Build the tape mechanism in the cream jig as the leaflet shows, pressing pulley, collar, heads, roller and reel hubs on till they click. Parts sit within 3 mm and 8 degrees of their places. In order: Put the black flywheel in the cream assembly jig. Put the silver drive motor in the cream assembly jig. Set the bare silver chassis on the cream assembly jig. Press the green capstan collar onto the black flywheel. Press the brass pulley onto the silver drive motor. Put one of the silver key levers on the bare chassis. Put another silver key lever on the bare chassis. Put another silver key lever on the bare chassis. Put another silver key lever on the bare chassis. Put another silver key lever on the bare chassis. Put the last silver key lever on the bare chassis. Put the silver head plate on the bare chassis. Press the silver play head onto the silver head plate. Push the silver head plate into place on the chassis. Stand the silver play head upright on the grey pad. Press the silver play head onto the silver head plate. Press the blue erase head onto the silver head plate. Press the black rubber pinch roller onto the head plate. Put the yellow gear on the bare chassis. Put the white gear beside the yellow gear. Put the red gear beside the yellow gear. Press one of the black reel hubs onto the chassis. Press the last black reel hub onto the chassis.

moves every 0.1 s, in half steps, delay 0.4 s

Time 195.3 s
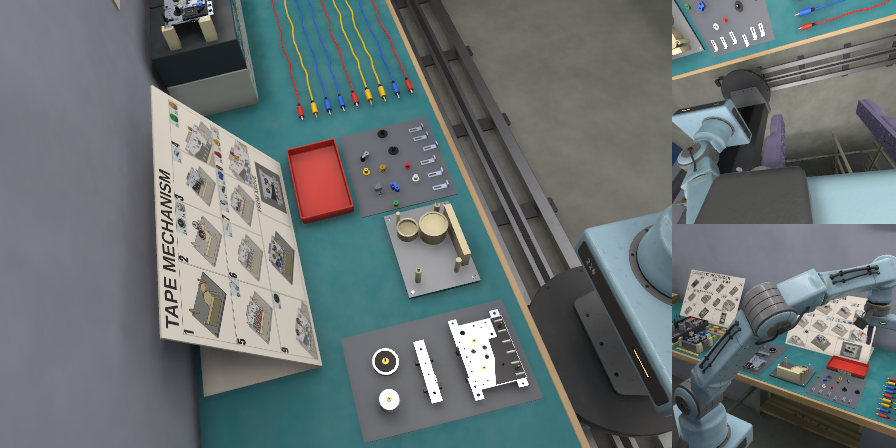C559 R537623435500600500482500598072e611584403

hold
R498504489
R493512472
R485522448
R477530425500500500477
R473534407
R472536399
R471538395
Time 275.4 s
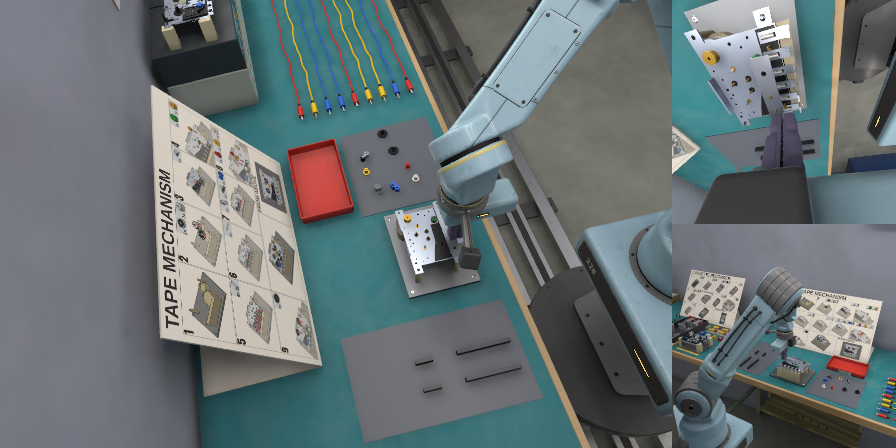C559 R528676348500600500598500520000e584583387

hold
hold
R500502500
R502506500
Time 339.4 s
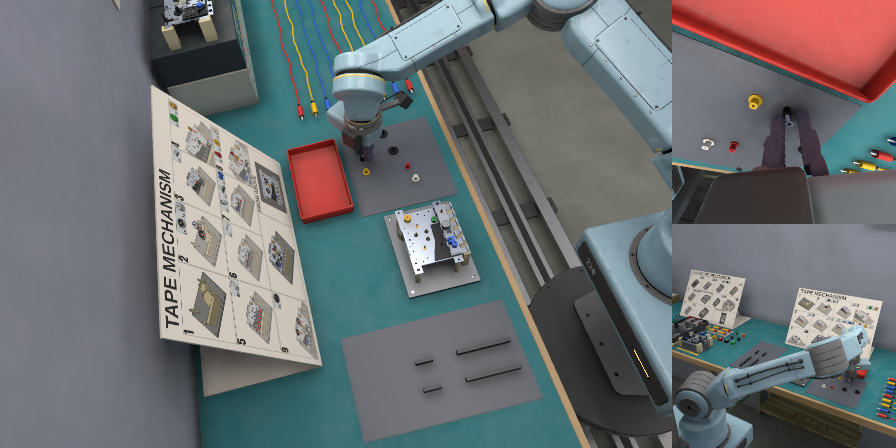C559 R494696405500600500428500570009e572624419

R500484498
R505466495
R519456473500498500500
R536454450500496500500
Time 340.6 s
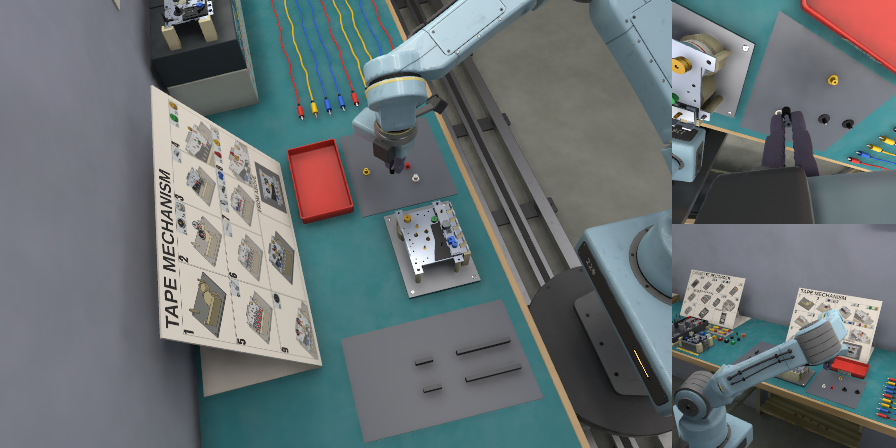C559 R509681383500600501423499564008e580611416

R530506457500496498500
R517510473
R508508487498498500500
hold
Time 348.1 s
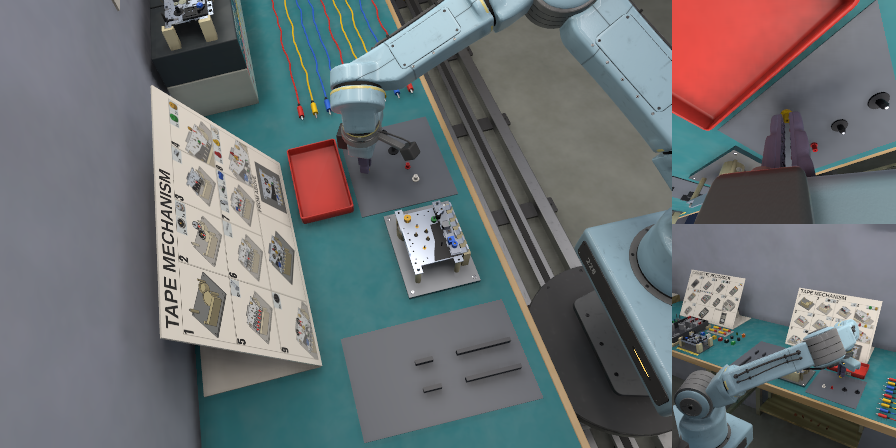C559 R493692395500600500528500596006e569619414

R551472412500564500500
R551478412498564500500
R549482413498560500500
R543492425498552498500
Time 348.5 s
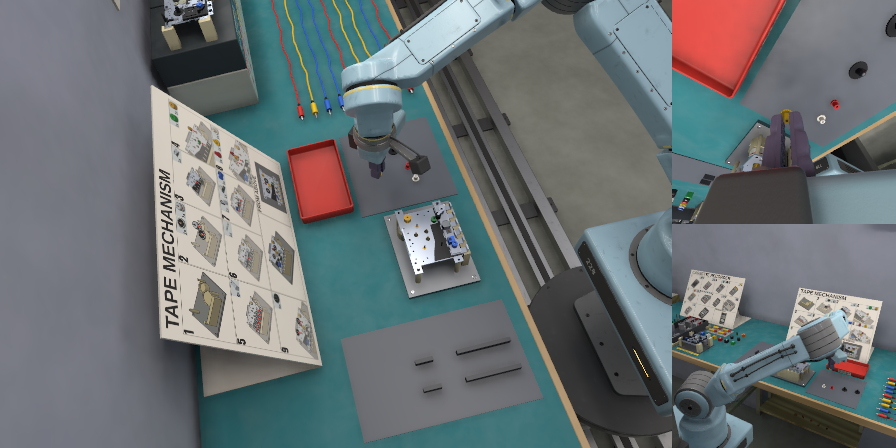C559 R500683383500600500554500584006e573611412

R536500440498542498500e497486483
R524508458498530500500e494496491
R513512474500518500500e493502497
R506512489e494504499
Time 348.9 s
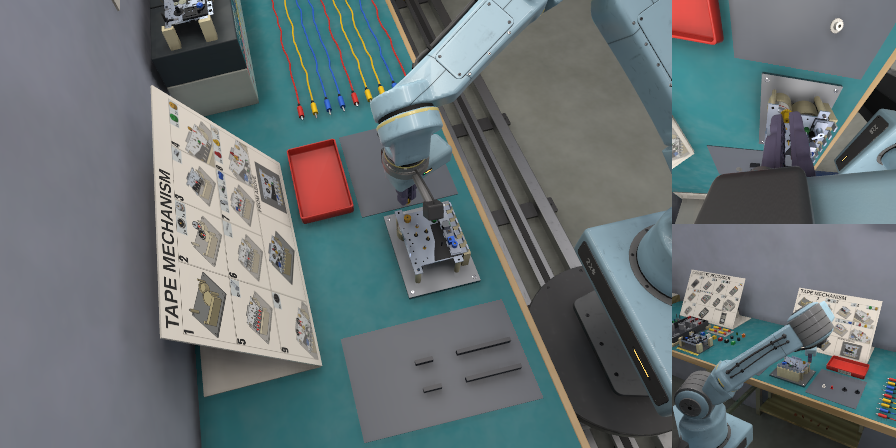C559 R512678362500600500589500546006e576600405

hold
hold
hold
R500502500498500500500
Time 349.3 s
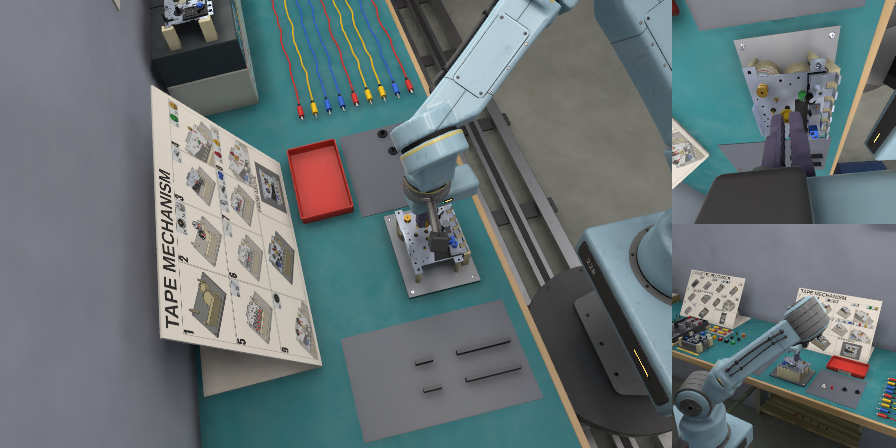C559 R517680354500600500596500528006e575600403

R500506500
R500508500
R500510498
R500512500
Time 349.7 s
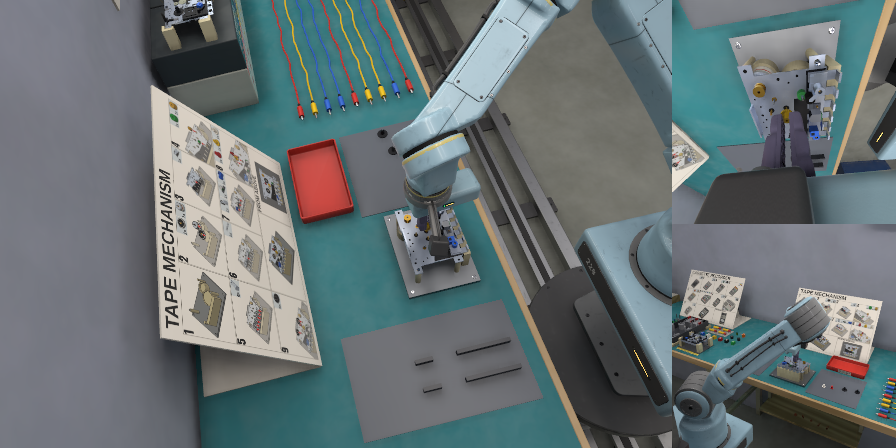C559 R517680354500600500596500528006e575600403

R500512500
hold
hold
hold
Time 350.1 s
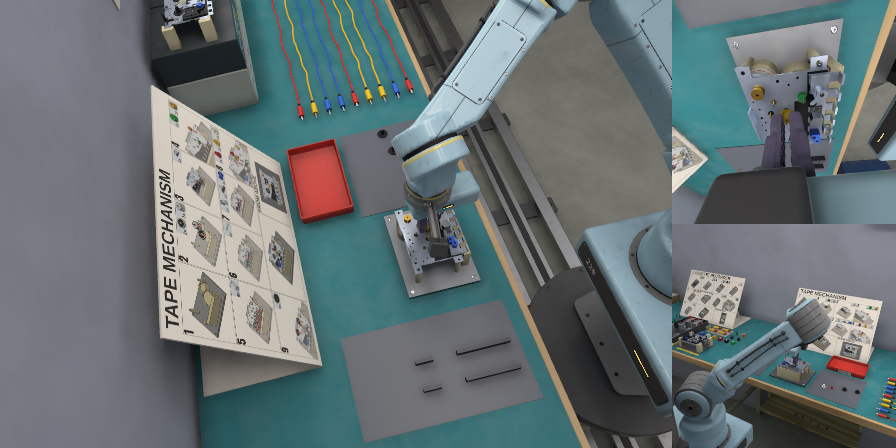C559 R517682354501600499596500528006e574602404

R498500500500500500515
R498500500500500500505
R500500500
hold
hold
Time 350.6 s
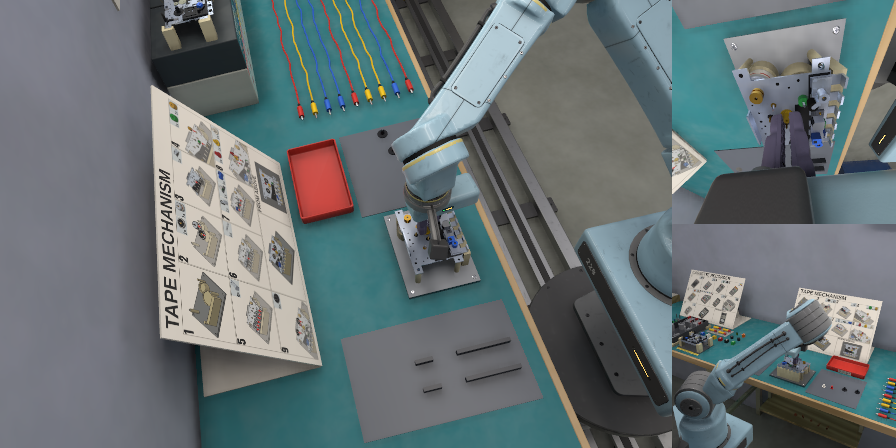C559 R517683354501600499596500528006e574602404

hold
hold
R500498500
R498494500
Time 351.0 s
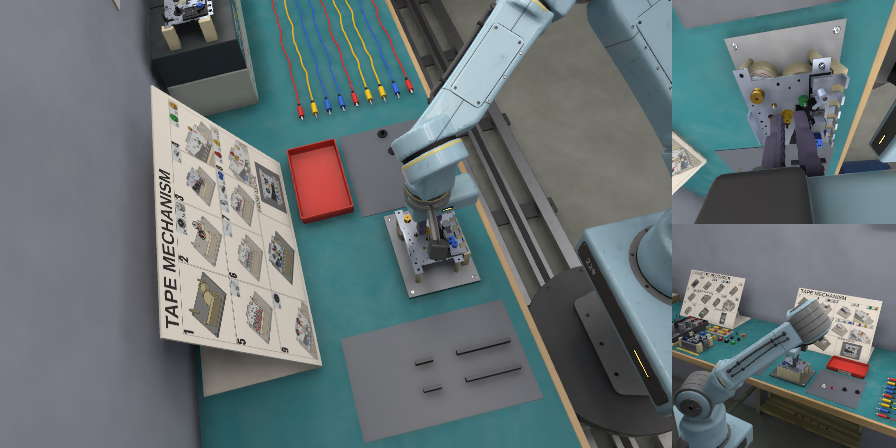C559 R517683354501600499596500528011e574602404

R498480502
R499470508
R500474533
R498486563500502500503
R496506585
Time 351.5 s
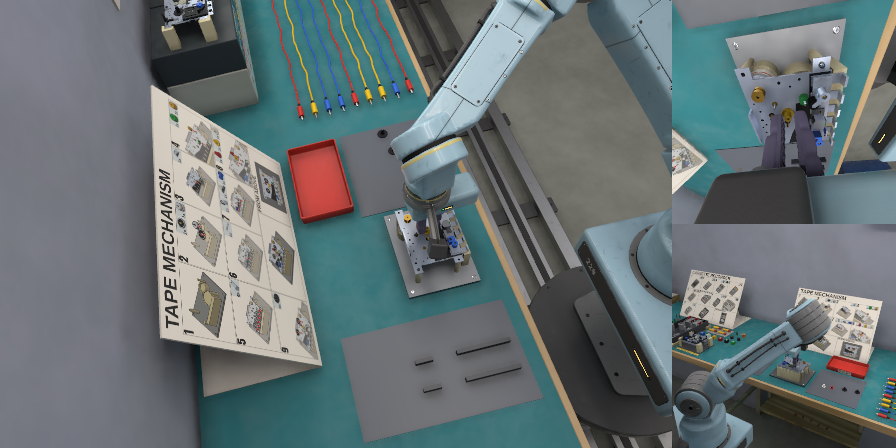C559 R516682354501600499596500528011e574602404

R497526593502500500500
R495538593
R496542585502502500500
R497542571e510532534
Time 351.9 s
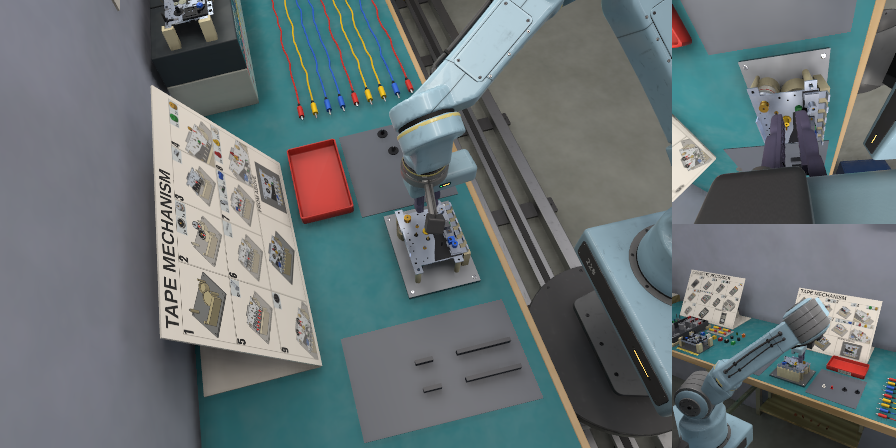C559 R516678366500600499596500527014e581600408

R498538553
R500534535
R499526518
R499514508
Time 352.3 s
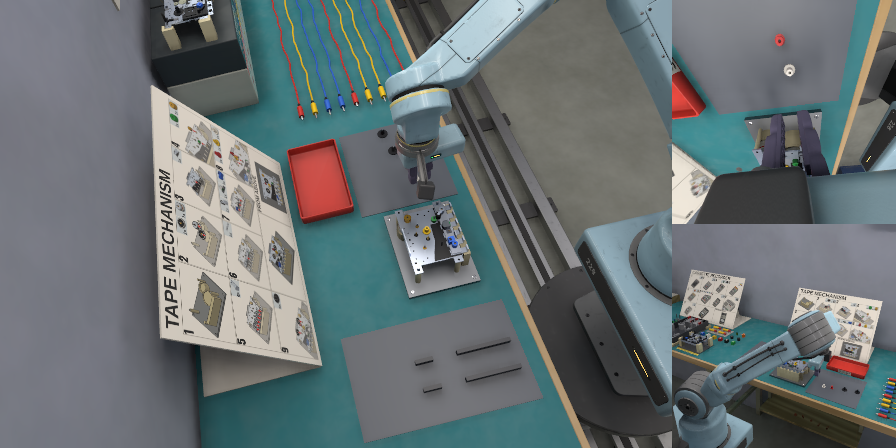C559 R515687384500600500596500527014e585606415

R500504502
hold
hold
R500504500
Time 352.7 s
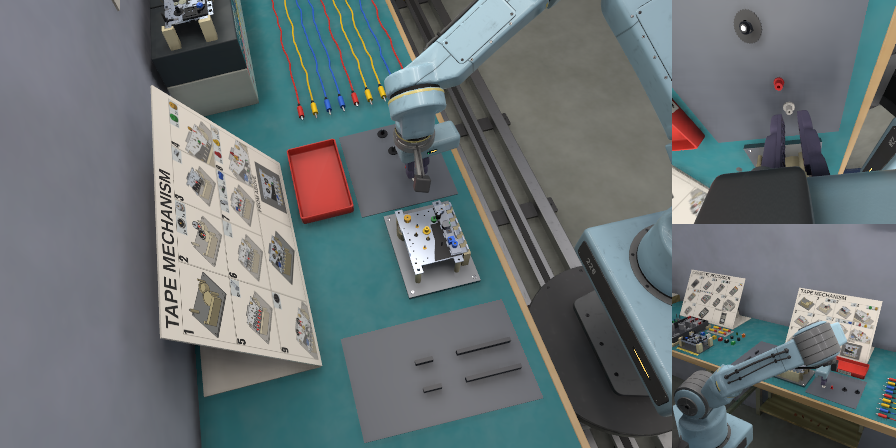C559 R515692390500600500596500527014e585609418

R500510500500502500500
R500512500
R500512500
R502508500
R504502501
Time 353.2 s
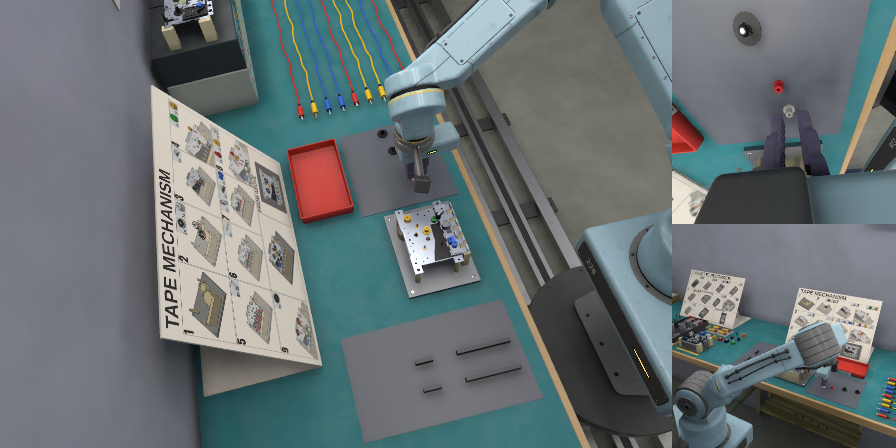C559 R515693390500600500596500526014e584610418

hold
hold
R500500500500500500486
hold
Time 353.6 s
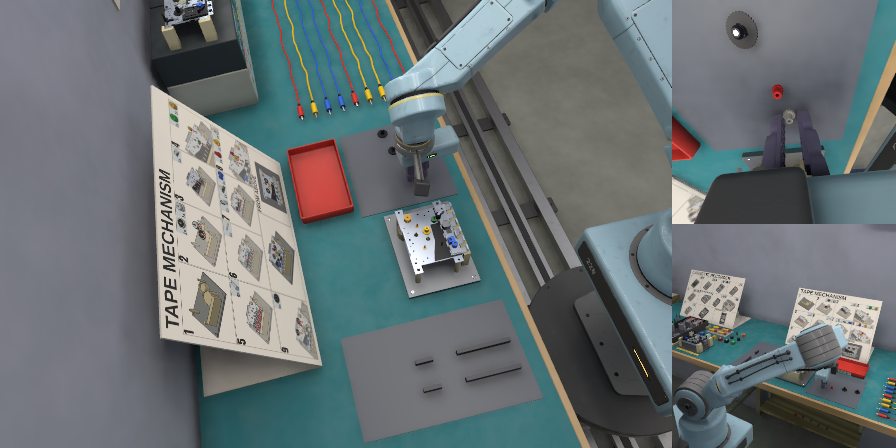C559 R515695390500600500597500526014e584611419

hold
hold
hold
hold
R500498500
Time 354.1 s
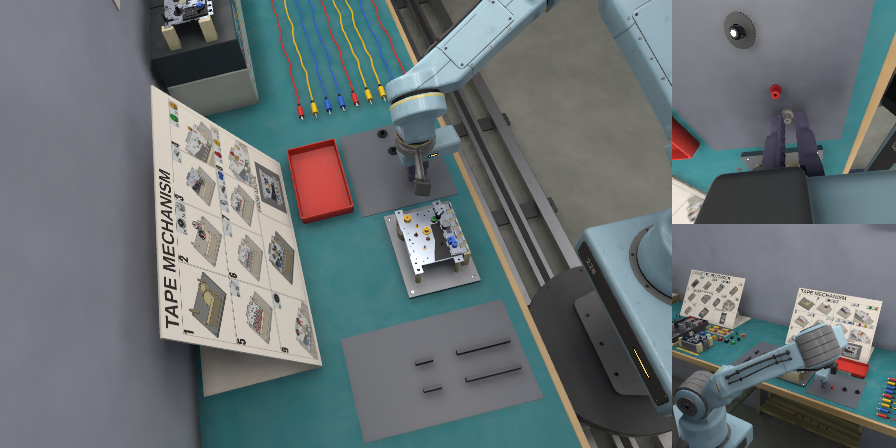C559 R516695390500600500597500526007e584611419

R500482500
R501464494
R502452470500502500500
R503448442
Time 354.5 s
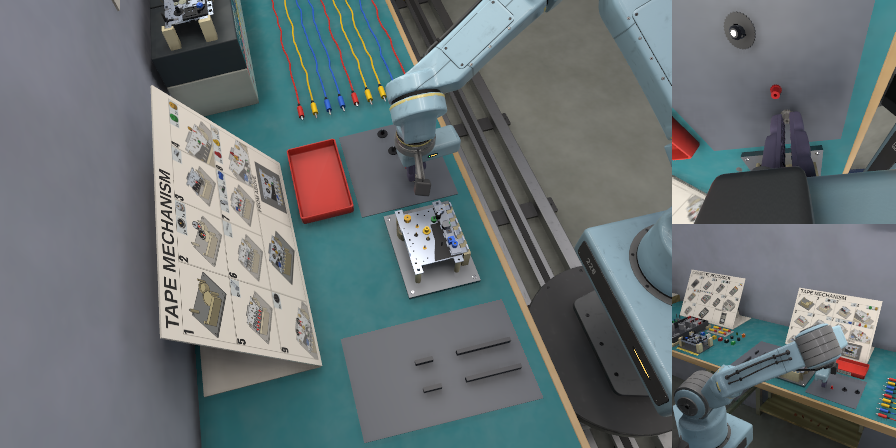C559 R516695390500600500597500526006e584611419

R503448417500504500500
R504452405500506500500
R503462399500504500500
R503470399500504500500e469482460
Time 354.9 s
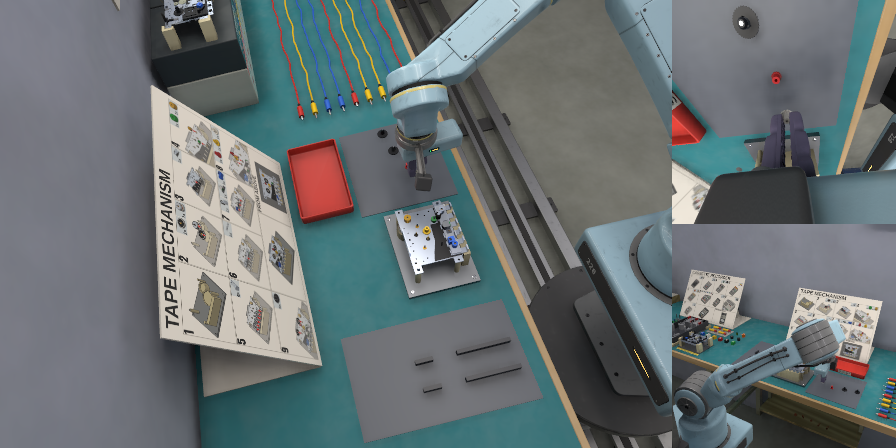C559 R516689387500600500597500525006e585607417

R503486409498504500500
R503504427498504500500
R503516454
R500522478
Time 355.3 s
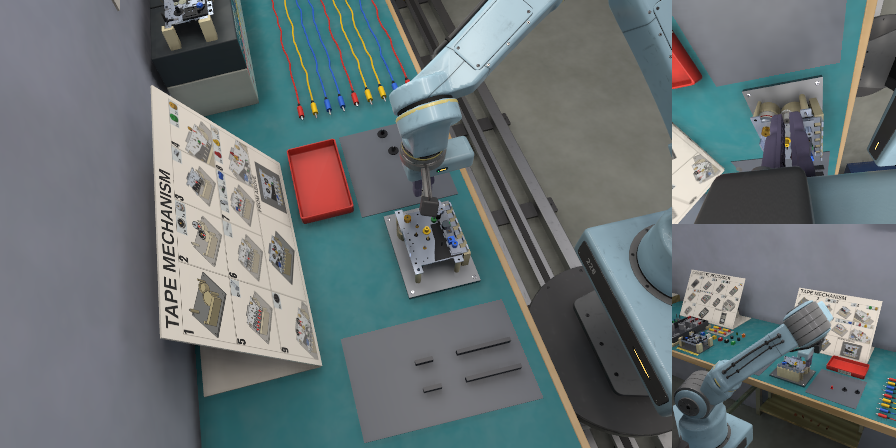C559 R516678368500600500598500522006e582599407

R500518492
hold
hold
hold
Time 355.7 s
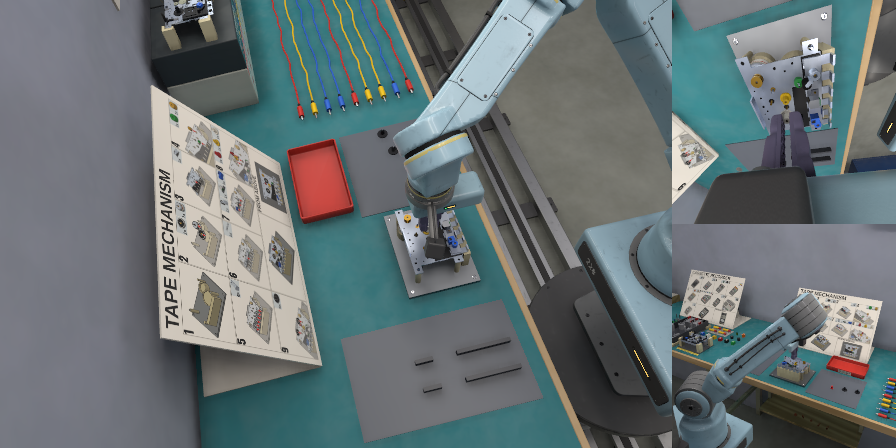C559 R517678351500600500598500519006e575598401

R500502502
R502504502
R502508502
R500510500
R500512500
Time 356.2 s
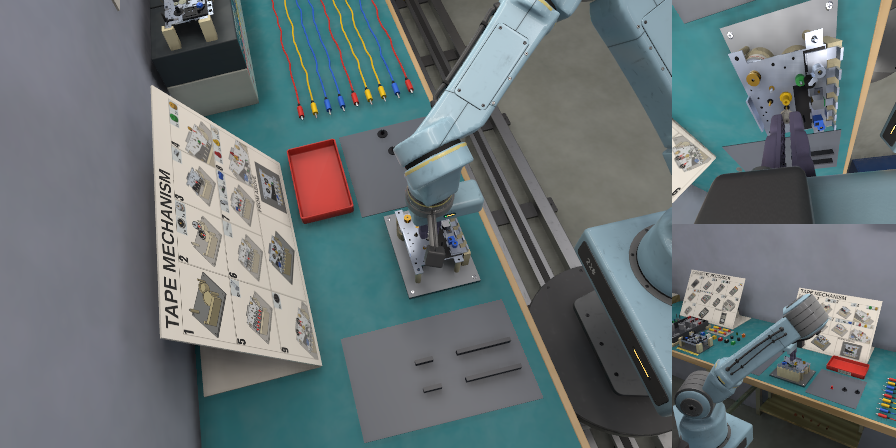C559 R517680350500600500598500519006e573599401

R500510500
R500506500
hold
hold
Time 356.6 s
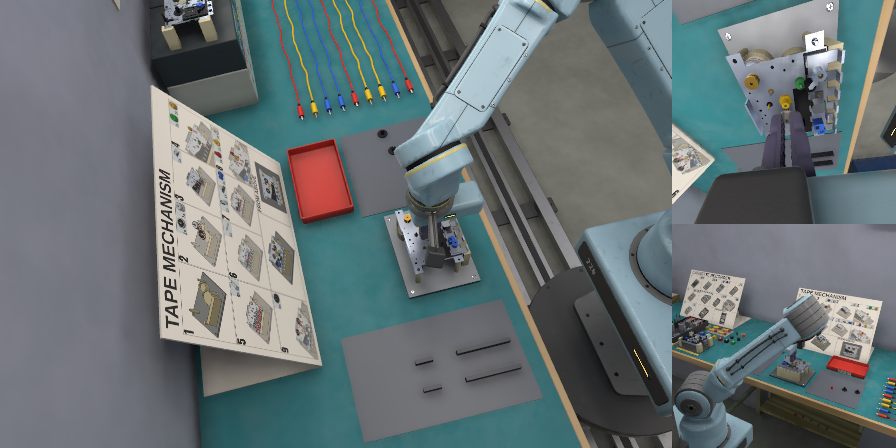C559 R517682351500600500598500519006e573600401

hold
R500500500500500500514
R500500500500500500504
hold
hold
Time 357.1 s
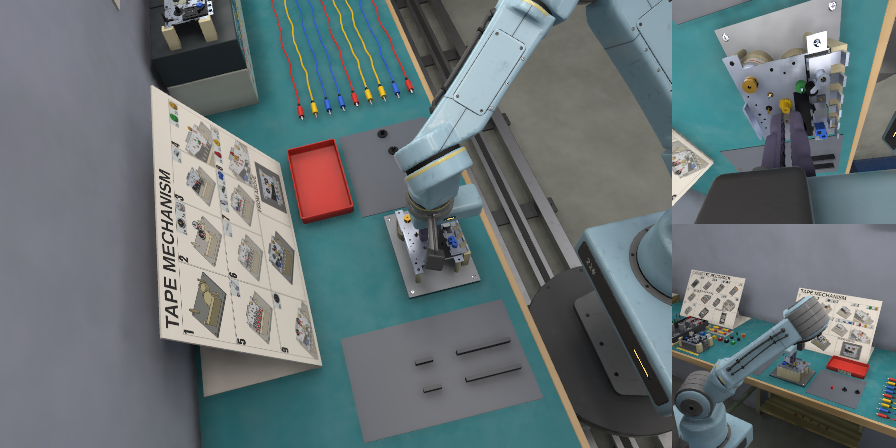C559 R517683351500600500598500519006e572601402

hold
hold
R498498500
R498494500
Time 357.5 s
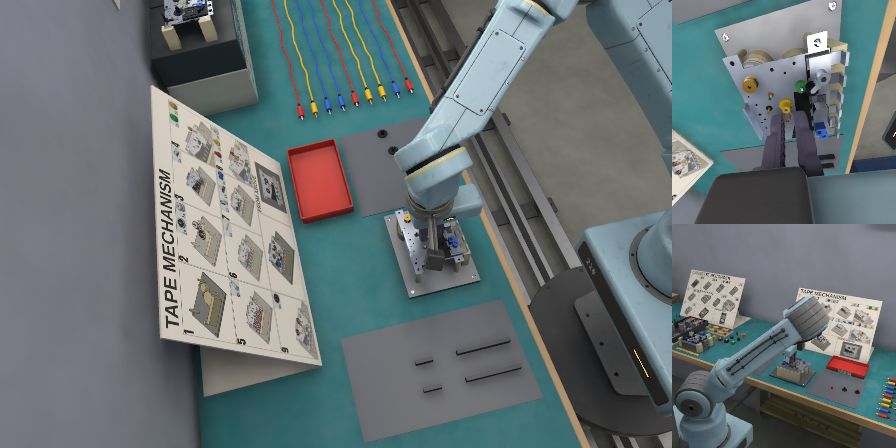C559 R517683351500600500598500519010e572601402

R499482504500496500500
R500470512500490500500
R496472534500476500500
R494484556500458500504
R494498576500444500500
R492510586500434500500
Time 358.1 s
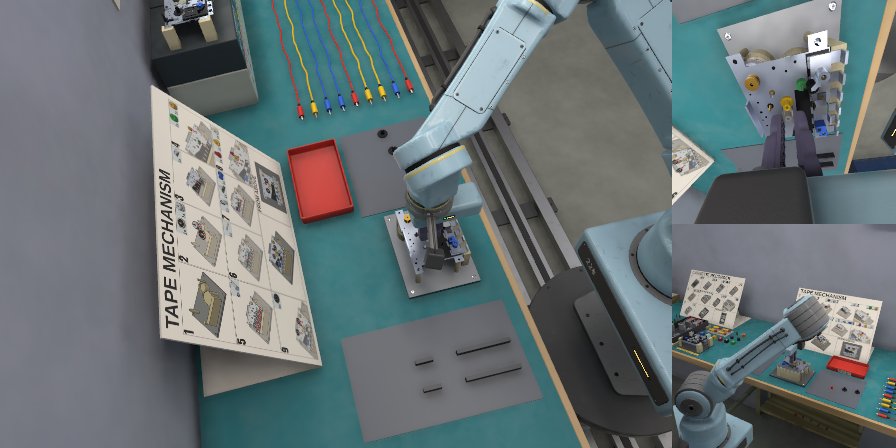C559 R517680351500600500598500521010e574599401

R491520592500430500500e524532547
R491526592500430500500e522536545
R491532592502430500500e519536540
R492536586502432500500
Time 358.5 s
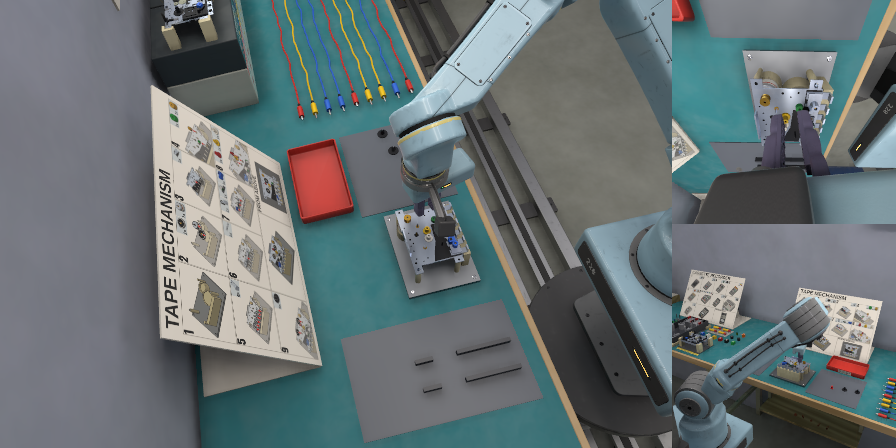C559 R516677362500600500588500547014e579600406

R494538576502442500500
R495536558502456502500
R497532538500470502500
R498526520500482500500
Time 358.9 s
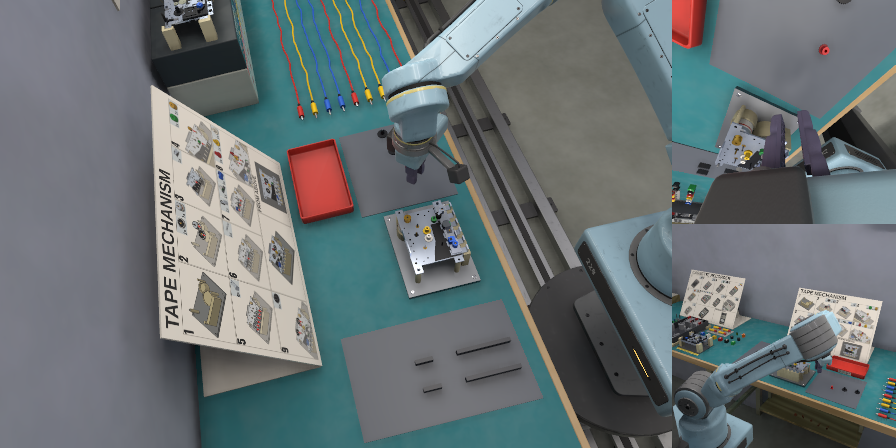C559 R514683382501600500553500585014e584607416

R499514508
hold
hold
hold
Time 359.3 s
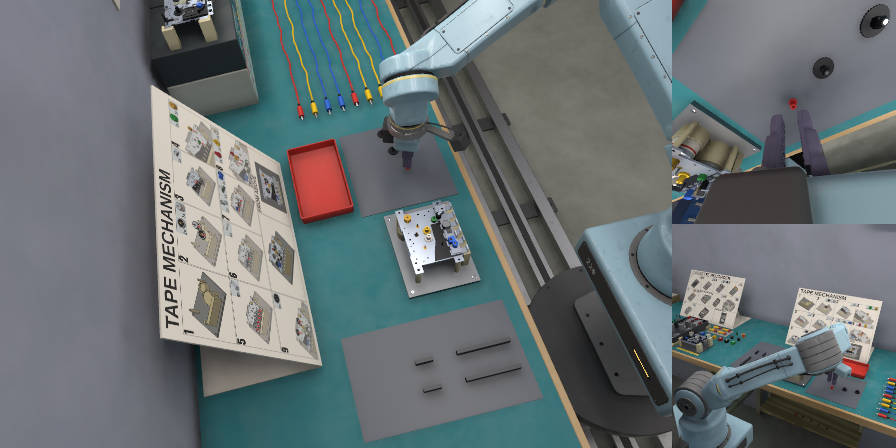C559 R513691395500600500520500598014e586614421

R498506500
R498510500
R500512500
R500510500
R500508502
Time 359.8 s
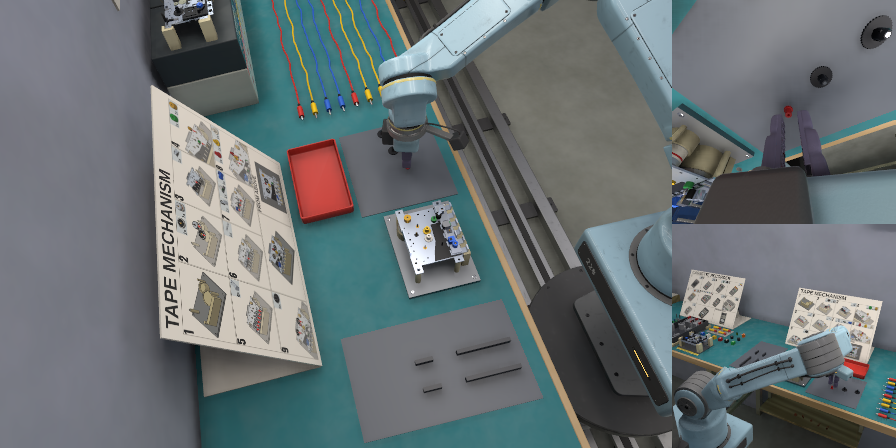C559 R513693396500600500517500599014e585615422

R502502502500502500486
R502500502
hold
hold
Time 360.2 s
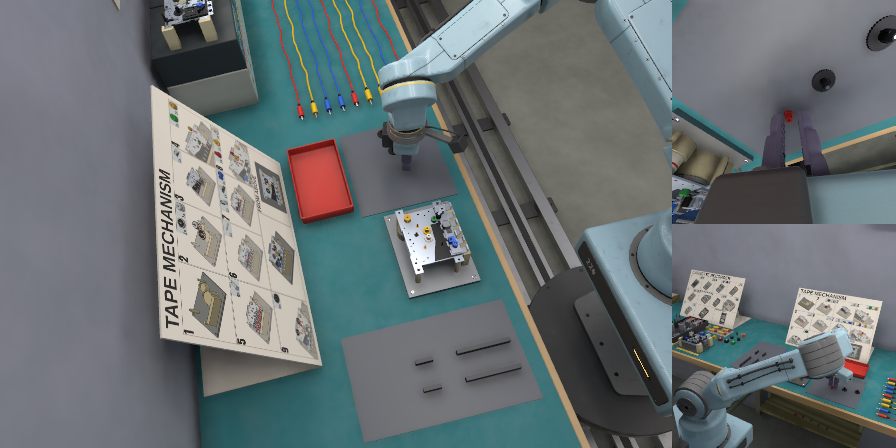C559 R513695396500600500517500599014e585616422

R500500500
hold
R500496500
R500480500
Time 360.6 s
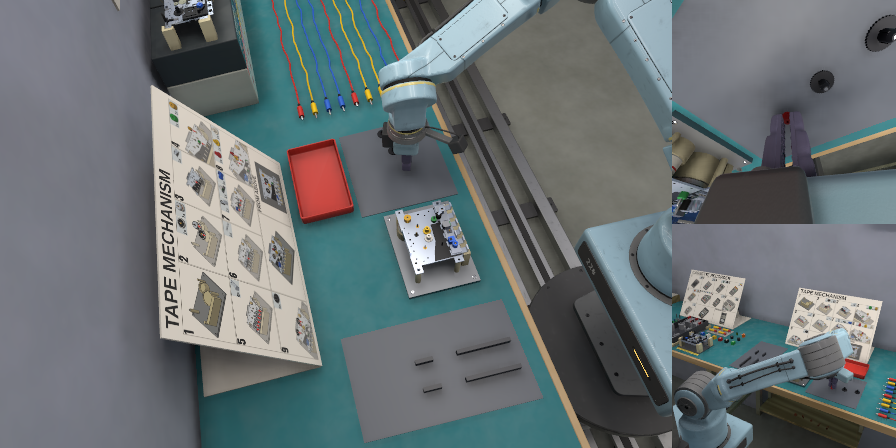C559 R513695397500600500518500598006e585616422

R501464494500496500500
R500454465500486500500
R500452433500474500500
R499458406500462500500
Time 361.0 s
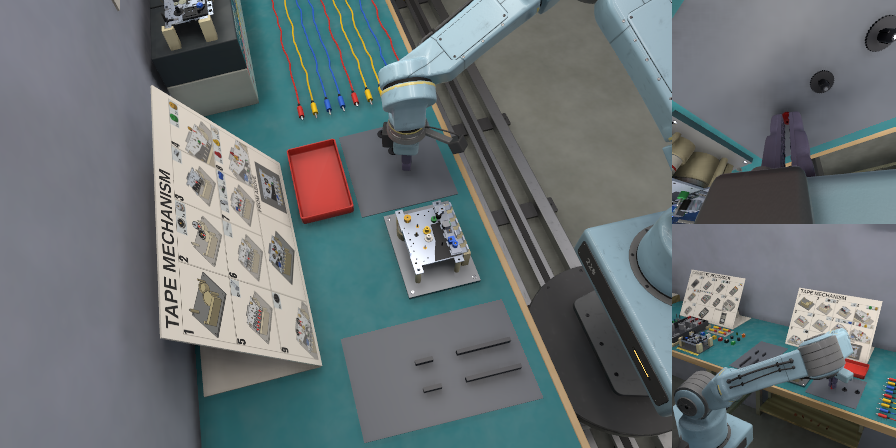C559 R513694397500600500518500598006e585615422

R501464394500456498500
R500470390500454498500e462484464
R500476392500456500500
R500486400500460500500
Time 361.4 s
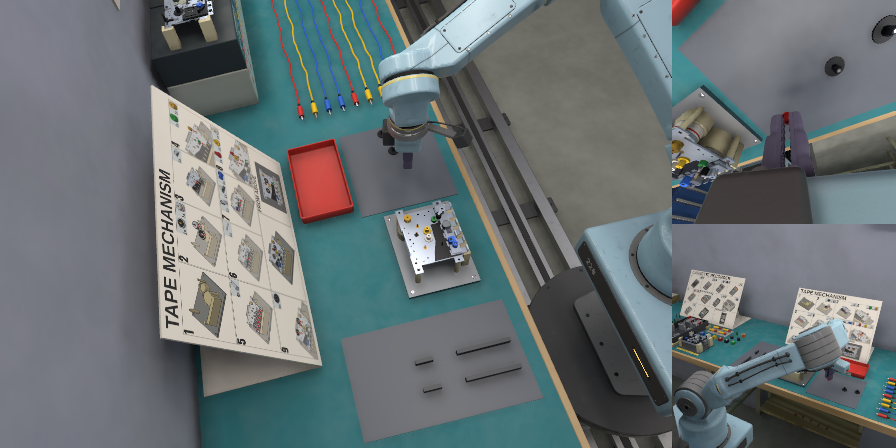C559 R513686389500600500508500600006e585610418

R503494419500468500500
R500504443498476500500
R500512465498486500500
R501512486500494500500
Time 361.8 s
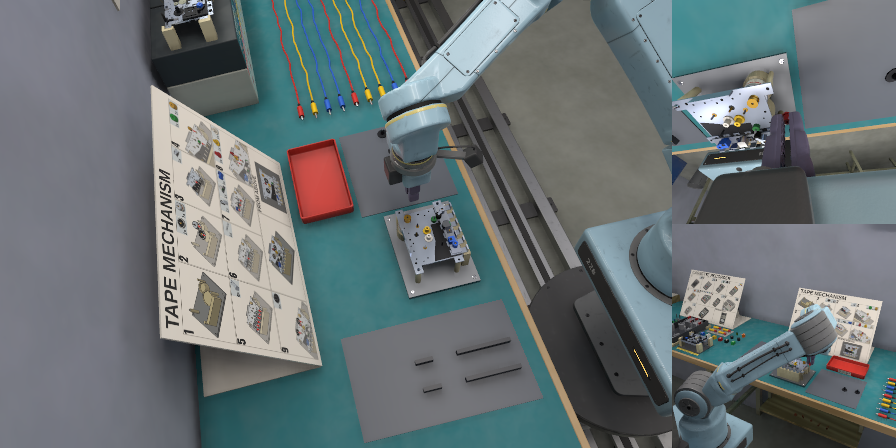C559 R513679366500600501474499597006e577606410

hold
hold
R498500500
hold
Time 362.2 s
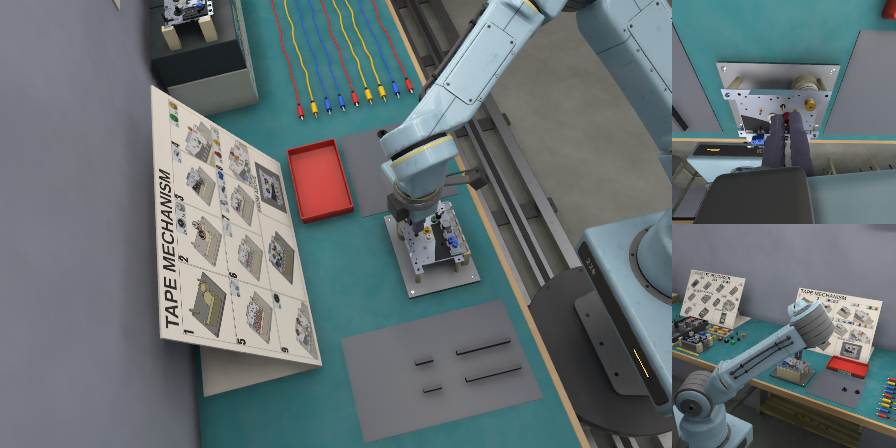C559 R513680352501600501456500590006e570606405

R500502500
R502506500
R500510500
R500510500498500500500
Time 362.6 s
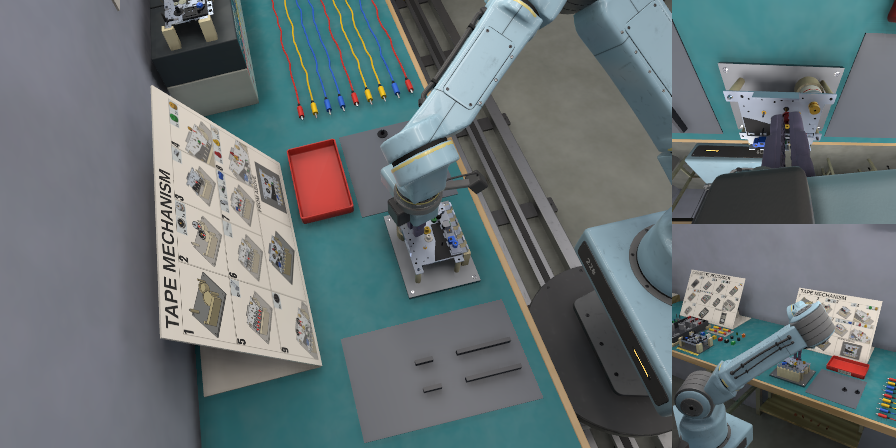C559 R513680352500600501456499590006e570606405

R500512500
R500510500500500500500
R500506500
hold
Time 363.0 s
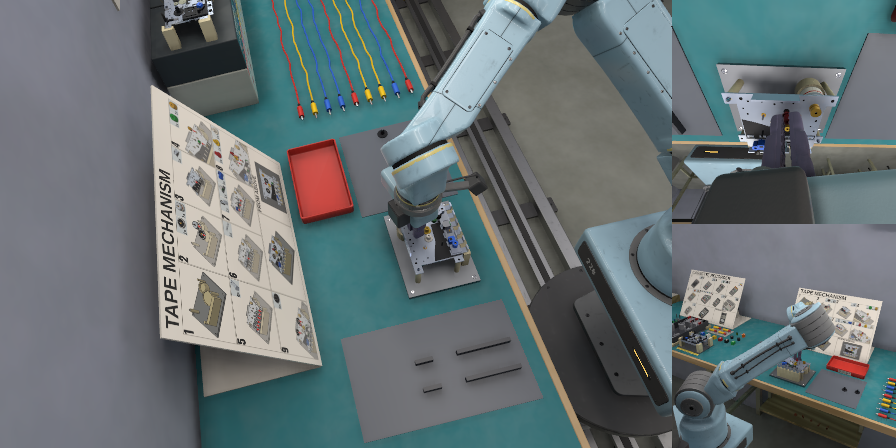C559 R513681352500600501456500590006e570606405

hold
R500500500500500500514
R500500500500500500505
hold
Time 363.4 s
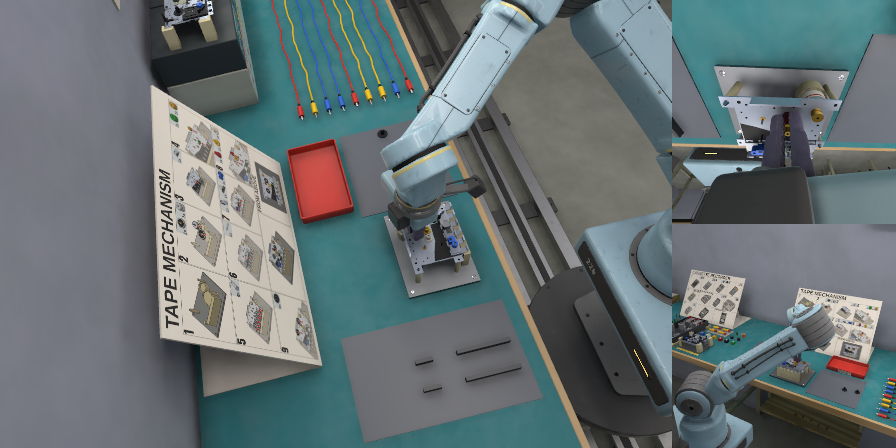C559 R513683352501600500456500590006e569607405

hold
hold
hold
hold
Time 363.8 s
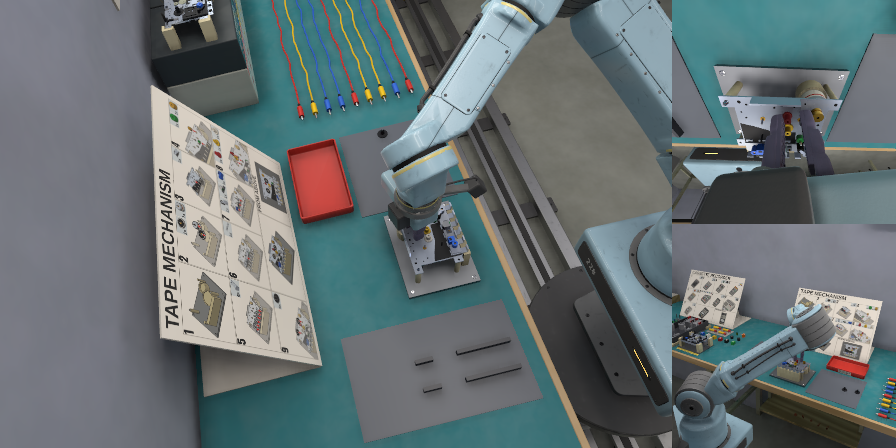C559 R513683352501600500456500590011e569607405

hold
R500498500
R500494500
R502482502500502500500
R500474510500508500500
R496476532500526500500
R492486553500544500503e525498519
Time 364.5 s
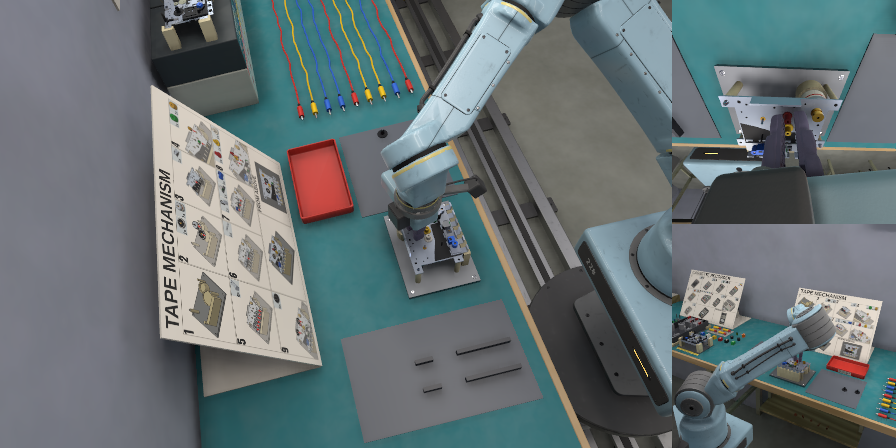C559 R513683352501600500456500590011e569607405

R491498572500558500500
R488504585500568500500
R487510589500572500500
R487514589500572500500
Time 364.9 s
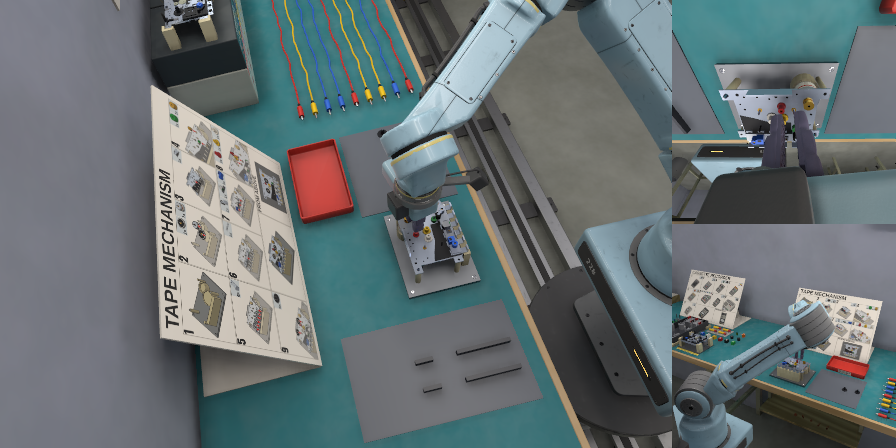C559 R513679355500600500465500593011e572605406

R487518589500572500500
R487520593502574500500
R487524591502574500500
R488526587500572500500e510526524
